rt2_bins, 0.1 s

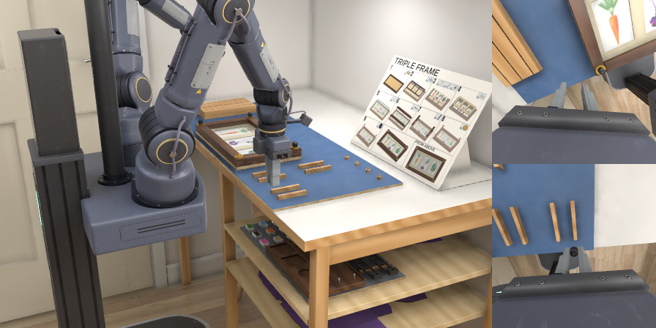R 323 -188 64, 0 0 -100, 0 -100 0, 15. L 341 450 121, 0 0 -100, -50 -87 0, 29. Camera -257 -1450 653, 35 86 -37, 92 -38 -3

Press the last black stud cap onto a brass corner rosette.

0 128 144 132 128 128 128 255 128 128 128 128 128 128 187
